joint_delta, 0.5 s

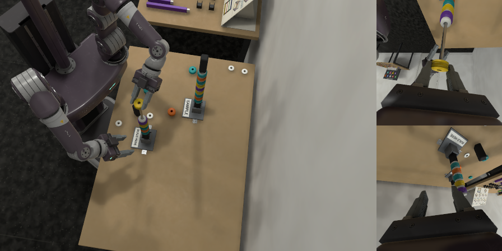R joints 13 11 10 124 -114 -49 46, 415 -109 273, 26 65 -71, -93 37 0, 60. L joints -2 -2 6 114 -129 -63 77, 382 22 407, 11 -70 -71, 99 16 0, 39. Torso joints 624. Base. Camera 845 -329 1568, -21 32 -93, 78 63 4

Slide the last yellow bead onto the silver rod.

L500506523521521531456490 B500500500
